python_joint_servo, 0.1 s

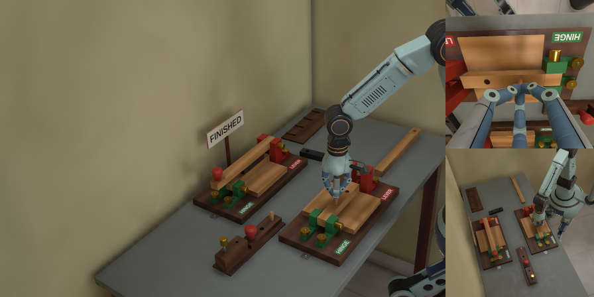R joints -1 3 120 0 46 -22, 364 10 119, 1 0 -100, 91 41 1, 0, tips 0 -5 147, 7 4 147, -7 4 147. Torso joints 181. Base. Camera 517 1391 1150, 11 -85 -52, -99 -7 -9
arm.servo_j([-0.025, 0.047, 2.098, -0.003, 0.799, -0.391])
arm.gripper.move(0.000)
arm.move_thumb(0.000, -0.005, 0.147)
arm.move_index(0.007, 0.004, 0.147)
arm.move_middle(-0.007, 0.004, 0.147)
torso.move(0.181)
base.move(0.000, 0.000, 0.000)

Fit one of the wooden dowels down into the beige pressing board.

arm.servo_j([-0.024, 0.078, 2.113, -0.003, 0.758, -0.392])
arm.move_thumb(0.000, 0.007, 0.140)
arm.move_index(-0.007, -0.004, 0.138)
arm.move_middle(0.008, -0.005, 0.137)
